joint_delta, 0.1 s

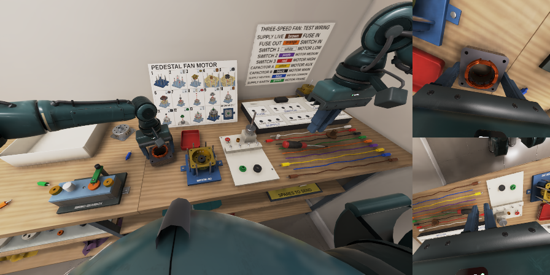R joints 121 80 -98 121 -74 106 -137, 336 -351 231, 0 -1 -100, 1 100 -1, 13. L joints 94 27 -109 89 94 -72 72, 490 112 31, 0 -1 -100, -19 98 -1, 88. Torso joints 381. Base. Head -10 45. Camera 109 -13 472, 70 -12 -71, -17 -99 0

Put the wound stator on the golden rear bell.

R502502502501502503500500 L542504499515533482501490 T499 B500500500 E500500
